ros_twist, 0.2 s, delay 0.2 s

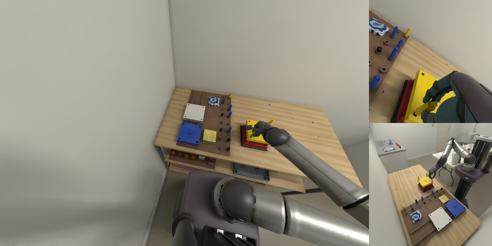R 440 -165 161, 10 -2 -99, 97 -21 11, 10, tips 15 34 124, 24 59 125, 6 59 126, -10 43 56, -22 42 51. Base. Camera 10 166 800, 54 12 -83, 21 -98 0

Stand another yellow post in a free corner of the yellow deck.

twist: {linear: {x: -0.003, y: -0.005, z: -0.004}, angular: {x: -0.05, y: 0.04, z: 0.00}}
gripper: {position: 0.000}
thumb: {thumb_x: 0.000, thumb_y: 0.000, thumb_z: 0.000}
index: {index_x: 0.000, index_y: 0.000, index_z: 0.000}
middle: {middle_x: 0.000, middle_y: 0.000, middle_z: 0.000}
ring: {ring_x: 0.000, ring_y: 0.000, ring_z: 0.000}
little: {little_x: 0.000, little_y: 0.000, little_z: 0.000}
cmd_vel: {linear: {x: 0.000, y: 0.000}, angular: {z: 0.00}}
